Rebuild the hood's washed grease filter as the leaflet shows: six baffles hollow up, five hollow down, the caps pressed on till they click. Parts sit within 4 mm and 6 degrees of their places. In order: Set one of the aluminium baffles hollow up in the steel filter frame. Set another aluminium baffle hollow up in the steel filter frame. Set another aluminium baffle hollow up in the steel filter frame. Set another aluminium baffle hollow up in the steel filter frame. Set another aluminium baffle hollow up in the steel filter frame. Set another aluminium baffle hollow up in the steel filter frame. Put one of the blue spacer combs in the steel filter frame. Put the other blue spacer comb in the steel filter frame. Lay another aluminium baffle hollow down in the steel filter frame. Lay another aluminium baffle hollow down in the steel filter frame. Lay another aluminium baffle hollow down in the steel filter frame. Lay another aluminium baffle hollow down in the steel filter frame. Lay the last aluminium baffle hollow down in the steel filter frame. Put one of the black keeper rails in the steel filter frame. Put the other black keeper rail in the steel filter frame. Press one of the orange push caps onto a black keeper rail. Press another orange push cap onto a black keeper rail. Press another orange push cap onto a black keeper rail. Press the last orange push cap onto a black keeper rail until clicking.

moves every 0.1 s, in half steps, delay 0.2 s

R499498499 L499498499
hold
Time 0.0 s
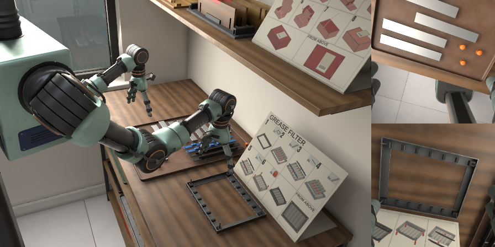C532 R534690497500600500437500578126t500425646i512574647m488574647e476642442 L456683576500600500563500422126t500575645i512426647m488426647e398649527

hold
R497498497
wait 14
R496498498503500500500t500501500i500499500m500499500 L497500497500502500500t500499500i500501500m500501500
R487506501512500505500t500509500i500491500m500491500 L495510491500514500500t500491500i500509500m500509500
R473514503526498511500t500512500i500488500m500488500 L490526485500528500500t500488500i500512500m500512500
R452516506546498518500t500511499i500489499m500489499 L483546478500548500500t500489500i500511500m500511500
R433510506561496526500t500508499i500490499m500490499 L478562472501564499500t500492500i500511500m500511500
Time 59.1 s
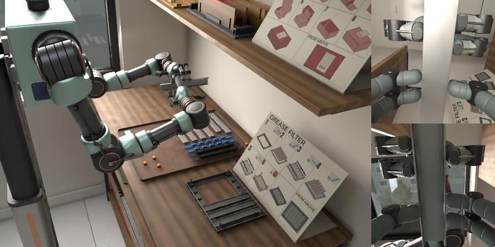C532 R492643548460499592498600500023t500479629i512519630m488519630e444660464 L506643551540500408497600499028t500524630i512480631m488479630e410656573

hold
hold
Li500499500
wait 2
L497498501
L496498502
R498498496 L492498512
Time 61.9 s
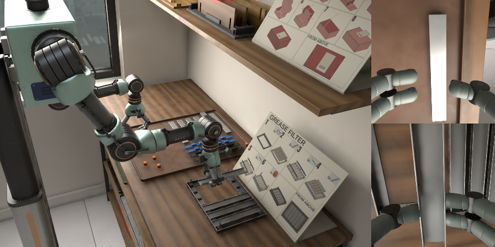C532 R531722498508599487540485409023t500479629i512519630m488519630e455655471 L446723587496600492407493464033t500526630i512476631m488476631e376663560

R497540498498500499500
R496524499
hold
hold
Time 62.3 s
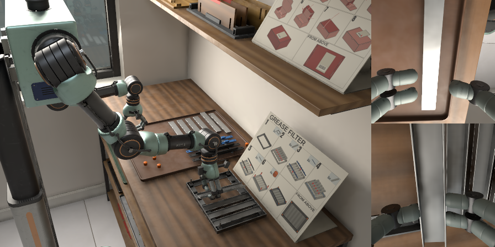C532 R531734495507598481541480411023t500479629i512519630m488519630e458654472 L444724589492600496409491459033t500526630i512476631m488476631e375663559

hold
R498498499
hold
hold
R501498498 L499498497
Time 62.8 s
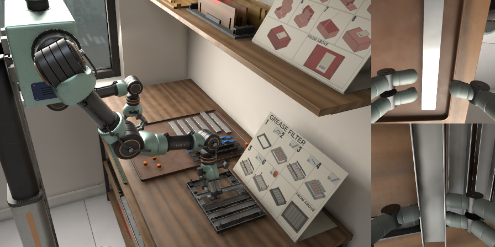C532 R530734495507598481541480411023t500479629i512519630m488519630e458654472 L444724589492600496409491460033t500526630i512476631m488476631e375663559

hold
hold
hold
R497502501501500498500 L498520499
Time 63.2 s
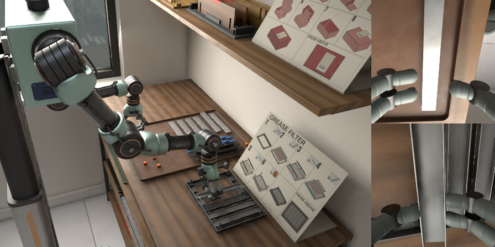C532 R531734495508598481541480411023t500479629i512519630m488519630e458654472 L444724589492600496409491460033t500526630i512476631m488476631e376663559

R494508501502500497500 L498542499503500499500
R494512501501500498500 L497560501
R498512499499500502500 L497562501
R503508499 L497550501
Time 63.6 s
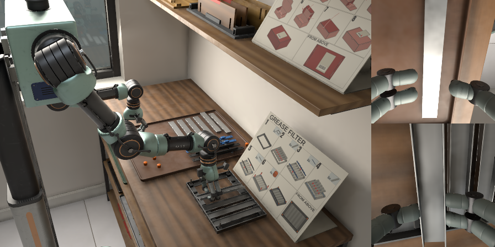C532 R530736495509598482540480411023t500479629i512519630m488519630e457654472 L444730589492600497409492460033t500526630i512476631m488476631e376663559

R504504501 L498532499
R502502501 L502514501
R502502501502500497500 L506506502
R500504500502500494500 L511500505502500497500
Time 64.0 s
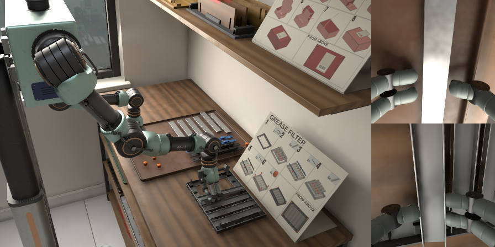C532 R531738496507598481541480411023t500479629i512519630m488519630e460653473 L444739589492600497409491460033t500526630i512476631m488476631e377663559

R498506499502500494500 L515500507503500495500
R497506501503500495500 L511504505504500491500
R498504499503500495500 L504506501506502487500
L498504499504502491500
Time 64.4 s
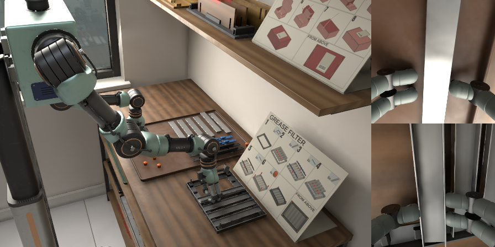C532 R531739496511598482540480411023t500479629i512519630m488519630e459653473 L447740590495600499409494459033t500526630i512476631m488476631e379663560

hold
hold
Ri500492497
Rt500505498i500494497m500495498 Lt500496500i500503500m500504500
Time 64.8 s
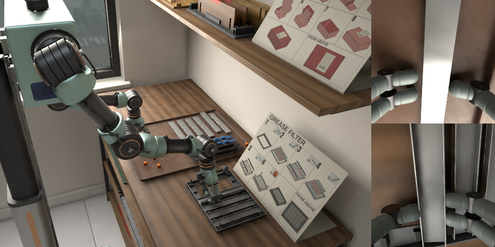C532 R531740496512598484540480410023t500479629i512519630m488519630e458654472 L447741590500600501408500460033t500526629i512476630m488476630e377663559

Rt500502499i500498499m500498499 Lt500495500i500504500
R497498501t500499500i500501500m500501500 Li500504500m500504500
Rt500498500i500502500m500502500 Lt500497501i500504501m500504501
Rt500497500i500503500m500503500 Lt500502500i500500501m500500501
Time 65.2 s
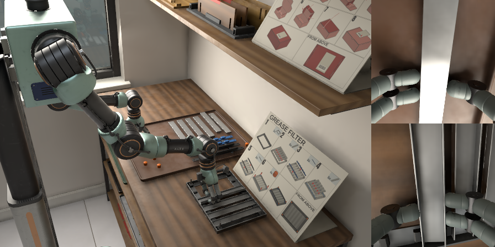C532 R531740496512598483540480410024t500478629i512519631m488519630e458654472 L447741590500600500408500460027t500522629i512479630m488479630e377663559

Rt500497500i500503500m500503500 Lt500499499i500501499m500501499
Rt500498500 Lt500496497i500503498m500503498
Ri500502500 Lt500494497i500504498m500504498
hold
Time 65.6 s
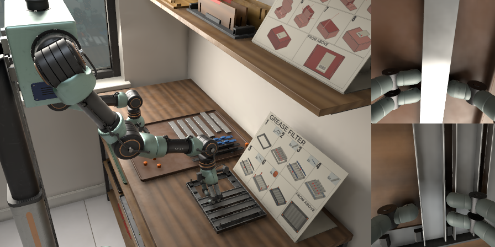C532 R531740496512598483540480410031t500475629i512523631m488522630e458654472 L447741590500600501408500460026t500523629i512480630m488480630e377663559

Lt500494498i500505499m500506499
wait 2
Lt500494498i500506498m500506498
R498496499
R498494499
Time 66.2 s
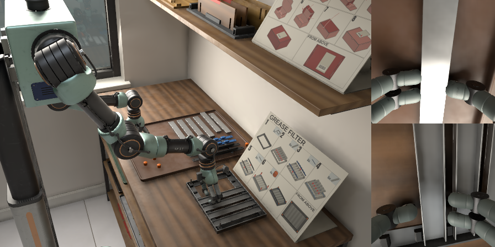C532 R531740496512598483540480410033t500474629i512524631m488523630e458654472 L447741590500600501408500460023t500521628i512481630m488481630e376663559

R498488499
R497476498m500501500
R497450498
R498426499 L497494498
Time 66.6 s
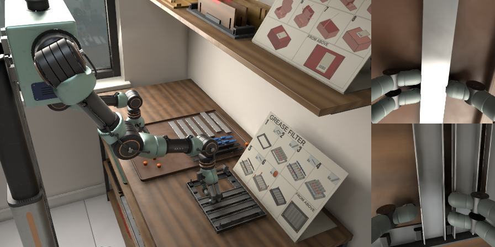C532 R531739496512598483540480410033t500474629i512524631m488523630e457654472 L447741590500600501408500460023t500521629i512481630m488481630e376663559

R500426500 L497474498
R497444501 L500450500
R497468505503500502500 L507426497499502497500
R493486515509502504500 L519410493495506492500
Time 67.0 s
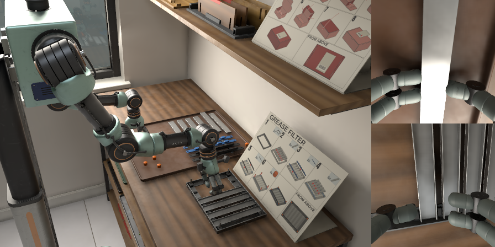C532 R531726496513598484540480410033t500474629i512524631m488524630e453656471 L447739590500600500408500460023t500521629i512481630m488481630e376663558

R486490536526506507500 L548406481489516481500
R475484560545508512500 L577414469484528470500
R469470577556510517500 L597416458479538463500
R464458584561510520500 L602416454475542458500
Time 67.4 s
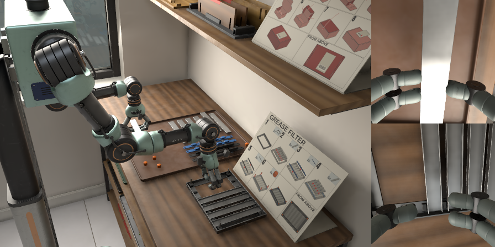C532 R530722500510599492538489408033t500474629i512524631m488524630e453656470 L452722588507600497406505465023t500521629i512481630m488481630e375663558

R462440588565508521500 L600410448476546453500
R462426585567506522500 L595406445475550450500
R459410578566502524500 L588402438474552448500
R457398570563500524500 L579400437474552448500
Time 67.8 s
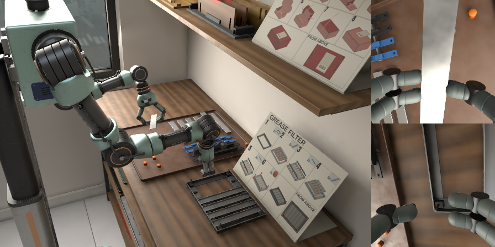C532 R523714518498594533531532411033t500474629i512524631m488524630e451658466 L474704579531592476405529491023t500521629i512481630m488481630e384663561

R456386560563498524500 L570398436473552446500
R454378549563494524500 L563394436471552443500
R451368535563490524500 L551390440467550438500
R447358523562488526500 L543386445464548434500
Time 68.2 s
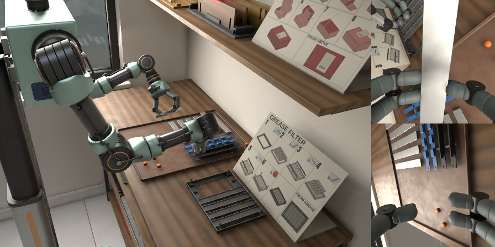C532 R514692535484568571521573435033t500474629i512524631m488524630e450659461 L492683565547570445424563516023t500521629i512481630m488481630e394662565

R445356507560486525500 L534386458463540433500
R446360498557484525500 L527392473462532437500
R448382502548484522500 L519410486467522448500
R455412511535488516500 L512432493476514460500
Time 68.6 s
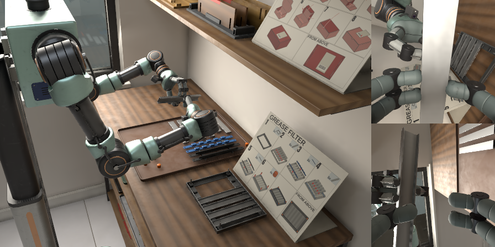C532 R503663540469529591510596473033t500474629i512524631m488524630e449660456 L502658553546530417468593516023t500521629i512481630m488481630e403659570

R468450520521492509500 L504464498485508479500
R480480523 L498486499
R489494517 L498496499498500499500
hold
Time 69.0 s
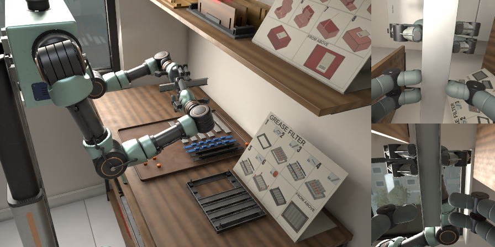C532 R494643543459501591500600499033t500474629i512524631m488524630e446660459 L505643550540501408497600500023t500521629i512481630m488481630e409656573

hold
hold
hold
L496498499
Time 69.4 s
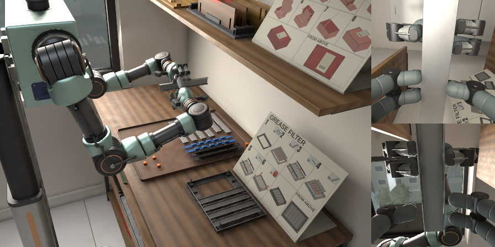C532 R493643545459500591500600500033t500474629i512524631m488524630e446660460 L505643551540501408497600500023t500521629i512481630m488481630e409656573

R496500499
L496498499
hold
hold
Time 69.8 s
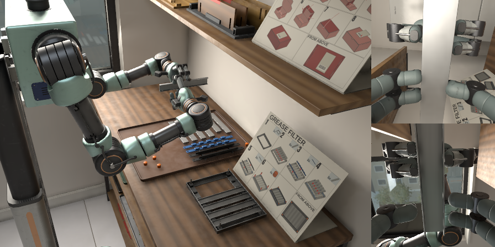C532 R493644545459500591500600500033t500474629i512524631m488524630e446660460 L505643550540501408497600500023t500521629i512481630m488481630e409656572

hold
R492498505499502502500
R489498510
R486498515
R487498516
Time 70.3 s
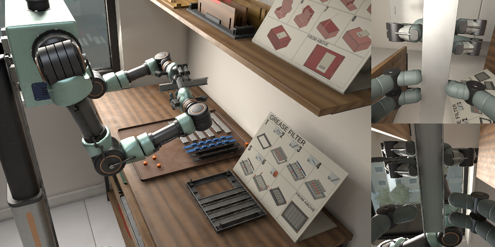C532 R493644545460500592499600499033t500474629i512524631m488524630e445661460 L505643550540501408497600500023t500521629i512481630m488481630e409656572

R492498512
hold
hold
hold
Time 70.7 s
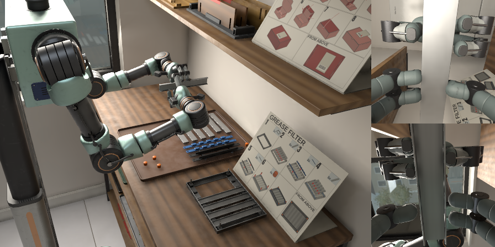C532 R491643548460500592499600499033t500474629i512524631m488524630e443661463 L505643551540501408497600500023t500521629i512481630m488481630e409656572

hold
Rt500505501i500496500m500496501
Ri500495500
Rt500505500i500495500m500495500
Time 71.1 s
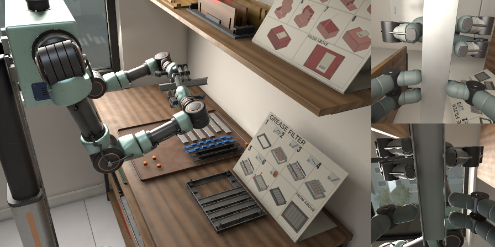C532 R491643548460500592499600499033t500474629i512524631m488524630e443661463 L505643550540501408497600500023t500521629i512481630m488481630e409656572

Rt500498500i500495500m500495500
Rt500499499i500499499m500499499
Rt500503497i500497498m500497498
Rt500508496i500495497m500496497
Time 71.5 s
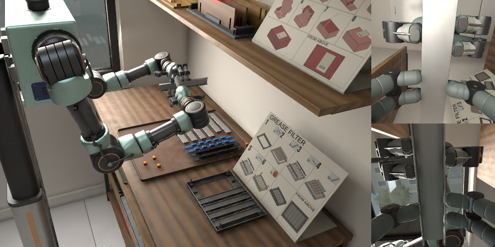C532 R491644548460500592499600499026t500476630i512519631m488519631e443661463 L505643550540501408497600500023t500521629i512481630m488481630e409656572

Rt500508496i500494497m500495497
Rt500508497i500493497m500494498
hold
hold
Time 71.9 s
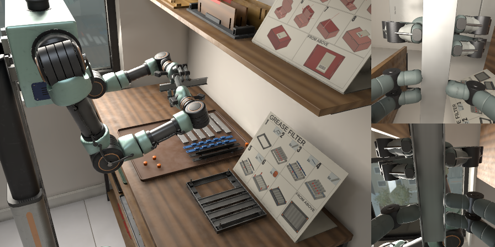C532 R491644548460500592499600499024t500479628i512519630m488519630e443661463 L505643550540501408497600500023t500521629i512481630m488481630e409656572

Lt500497499i500503499m500503499
Lt500500499i500501500m500501500
Lt500501500i500499500m500499500
Lt500502500i500497500m500497500
Lt500503500i500496500m500496500
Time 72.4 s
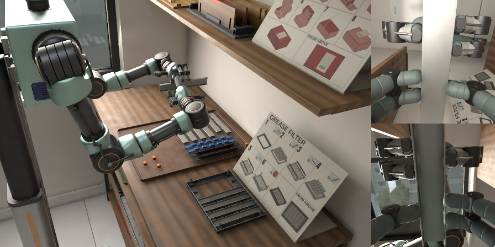C532 R491643548460500592499600499023t500479629i512519630m488519630e443661463 L505643550540501408497600500024t500522629i512481630m488481630e409656572

hold
hold
Li500498500m500499500
Lm500499500
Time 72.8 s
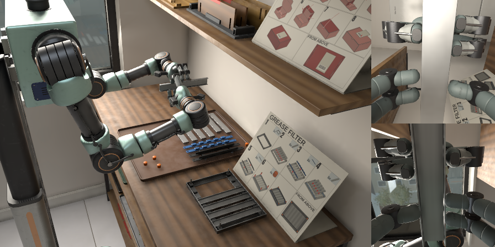C532 R491643548460500592499600499023t500479629i512519630m488519630e443661463 L505643550540501408497600500031t500525629i512477630m488477630e409656572

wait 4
L496498502
R498498496 L491498513
R500498493 L484498528
R502498489 L482498536
R502498489 L482498531
